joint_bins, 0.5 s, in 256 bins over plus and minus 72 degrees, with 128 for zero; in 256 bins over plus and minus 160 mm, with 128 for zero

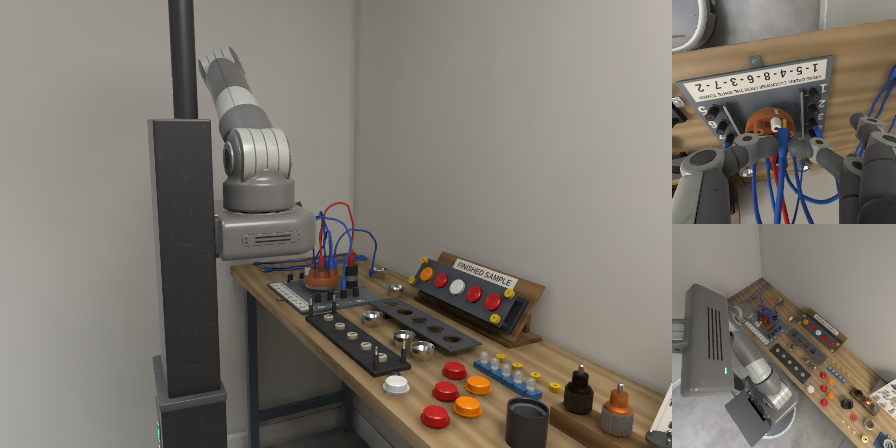R joints -94 54 -29 97 10 27 -26, 322 580 151, 32 12 -94, 10 98 16, 9, tips 0 -18 157, 30 94 176, 0 14 159, -30 101 174. Torso joints 977. Base. Camera -199 -1056 558, 37 91 -18, 93 -38 1

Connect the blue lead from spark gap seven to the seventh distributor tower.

130 129 124 149 115 87 116 0 128 128 128 128 128 128 128 128 128 128 125 129 128 128 128 128
